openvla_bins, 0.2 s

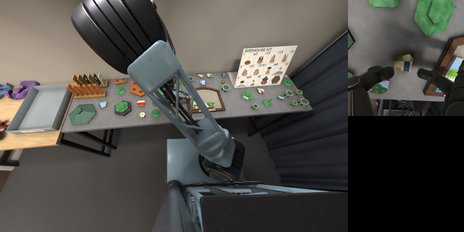R 3 -111 912, 16 40 90, 93 -37 0, 48, tips 0 -37 158, 30 123 158, 0 34 160, -30 125 157. Base. Head -2 63. Camera 804, 0 -45 -89

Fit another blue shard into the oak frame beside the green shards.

128 128 128 128 128 127 82 128 128 128 128 128 128 128 128 128 128 128 128 128 128 128 128 128
